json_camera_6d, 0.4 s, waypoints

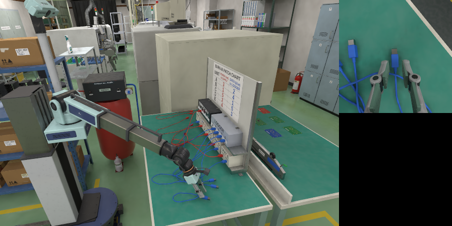R 169 410 1021, 49 85 18, -42 41 -81, 24. Base. Camera 861, -4 -90 -44
{"arm": {"position": [0.169, 0.410, 1.021], "rotation": [0.767, -0.320, -0.557, -0.416, 0.413, -0.810], "gripper": 0.024}, "base": [0.000, 0.000, 0.000]}

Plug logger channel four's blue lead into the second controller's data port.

{"arm": {"position": [0.180, 0.429, 1.024], "rotation": [0.766, -0.321, -0.557, -0.417, 0.411, -0.811], "gripper": 0.024}, "base": [0.000, 0.000, 0.000]}
